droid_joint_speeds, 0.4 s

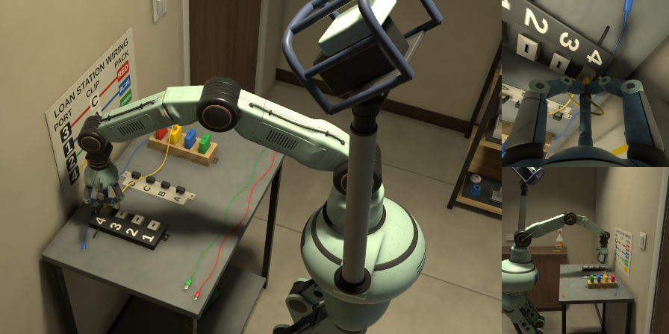R joints -14 55 59 -2 60 16, 623 162 65, 0 0 -100, 100 -2 0, 5, tips 0 -10 132, 9 5 133, -9 5 132. Torso joints 290. Base. Camera -127 1180 1435, 22 -67 -70, -93 -36 5

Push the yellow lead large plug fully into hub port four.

[0.00, 0.00, 0.00, 0.00, 0.00, 0.00, 1.00, 0.000, 0.022, -0.011, -0.026, -0.016, -0.015, 0.025, -0.015, -0.020, 0.000, 0.000, 0.000, 0.000]
